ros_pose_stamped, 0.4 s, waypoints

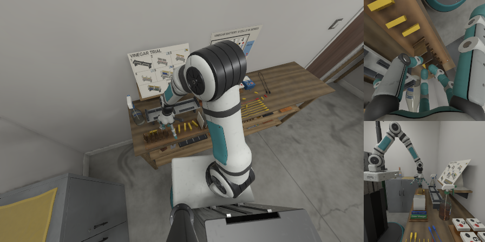R 433 255 158, -4 15 -99, -25 96 15, 20, tips 0 -18 147, 111 -36 131, 10 14 147, -10 14 147, -111 -36 131. Base. Head -5 58. Camera 10 182 892, 52 -5 -85, -9 -100 0
pose: {position: {x: 0.4325, y: 0.2550, z: 0.1576}, orientation: {x: 0.126, y: -0.989, z: -0.076, w: 0.011}}
gripper: {position: 0.0198}
thumb: {thumb_x: 0.0000, thumb_y: -0.0182, thumb_z: 0.1467}
index: {index_x: 0.1109, index_y: -0.0358, index_z: 0.1311}
middle: {middle_x: 0.0103, middle_y: 0.0144, middle_z: 0.1467}
ring: {ring_x: -0.0103, ring_y: 0.0144, ring_z: 0.1467}
little: {little_x: -0.1106, little_y: -0.0355, little_z: 0.1313}
base: {forward: 0.0000, left: 0.0000, turn_left: 0.000}
head: {pan: -0.088, tilt: 1.016}

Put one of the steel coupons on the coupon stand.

pose: {position: {x: 0.4314, y: 0.2540, z: 0.0929}, orientation: {x: 0.123, y: -0.990, z: -0.072, w: 0.006}}
gripper: {position: 0.0202}
thumb: {thumb_x: 0.0000, thumb_y: -0.0181, thumb_z: 0.1467}
index: {index_x: 0.1139, index_y: -0.0370, index_z: 0.1280}
middle: {middle_x: 0.0108, middle_y: 0.0147, middle_z: 0.1471}
ring: {ring_x: -0.0108, ring_y: 0.0147, ring_z: 0.1471}
little: {little_x: -0.1139, little_y: -0.0370, little_z: 0.1280}
